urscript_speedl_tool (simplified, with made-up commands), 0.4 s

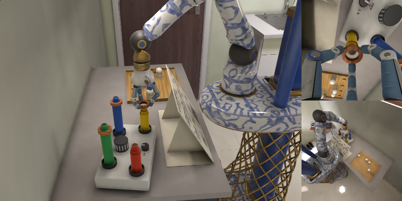R -45 559 921, 0 100 0, -98 0 19, 41, tips 0 -27 146, 25 15 146, -25 15 146. Base. Camera 1552, -2 51 86, 100 3 0

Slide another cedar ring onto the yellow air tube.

speedl(in_tool([-0.001, 0.000, 0.058, 0.00, 0.00, 0.00]), a=5)
rq_move(207)
set_thumb([0.000, 0.000, 0.000])
set_index([0.000, 0.000, 0.000])
set_middle([0.000, 0.000, 0.000])
set_base([0.000, 0.000, 0.000])
